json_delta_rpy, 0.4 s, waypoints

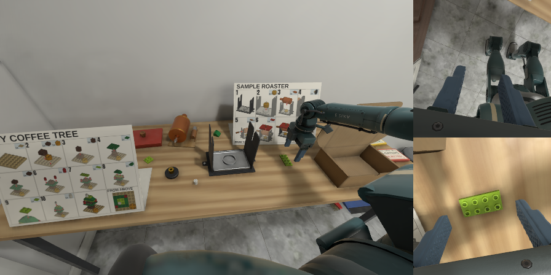R 419 -555 64, 0 0 -100, -95 31 0, 81. L 284 269 500, 0 -1 -100, -7 -100 1, 42. Base. Camera 108 -31 554, 71 -28 -65, -37 -93 0

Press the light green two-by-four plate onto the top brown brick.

{"right": {"position": {"x": 3.8, "y": 4.9, "z": -50.4}, "rotation": {"roll": 0.3, "pitch": -0.5, "yaw": 0.5}}, "left": {"position": {"x": 0.1, "y": -0.1, "z": 0.0}}, "base": {"forward": 0.3, "left": 0.1, "turn_left": 0.0}}
